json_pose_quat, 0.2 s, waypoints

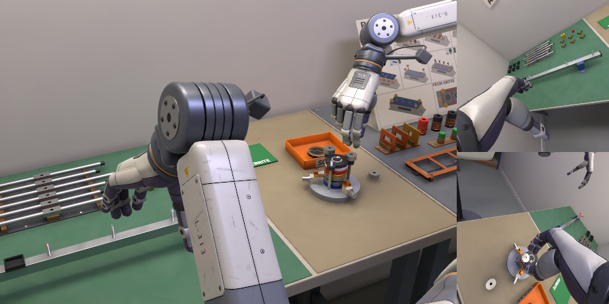R 483 -116 132, 0 -1 -100, -20 98 -1, 29, tips 15 25 124, 24 69 125, 7 68 125, -10 39 65, -21 39 59. L 438 445 242, 0 0 -100, -100 0 0, 96, tips 15 12 123, 21 -106 124, 4 -106 125, -13 -107 122, -28 -104 102. Base. Camera -7 771 665, 61 -62 -50, -72 -70 -1
{"right": {"position": [0.483, -0.116, 0.132], "rotation": [0.002, -0.099, 0.995, -0.003], "gripper": 0.029, "thumb": [0.015, 0.025, 0.124], "index": [0.024, 0.069, 0.125], "middle": [0.007, 0.068, 0.125], "ring": [-0.010, 0.039, 0.065], "little": [-0.021, 0.039, 0.059]}, "left": {"position": [0.438, 0.445, 0.242], "rotation": [0.000, -0.707, 0.707, 0.000], "gripper": 0.096, "thumb": [0.015, 0.012, 0.123], "index": [0.021, -0.106, 0.124], "middle": [0.004, -0.106, 0.125], "ring": [-0.013, -0.107, 0.122], "little": [-0.028, -0.104, 0.102]}, "base": [0.000, 0.000, 0.000]}

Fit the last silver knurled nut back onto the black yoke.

{"right": {"position": [0.481, -0.126, 0.128], "rotation": [0.003, -0.325, 0.946, -0.002], "thumb": [0.015, 0.024, 0.124], "ring": [-0.010, 0.039, 0.066]}, "left": {"position": [0.438, 0.446, 0.241]}}
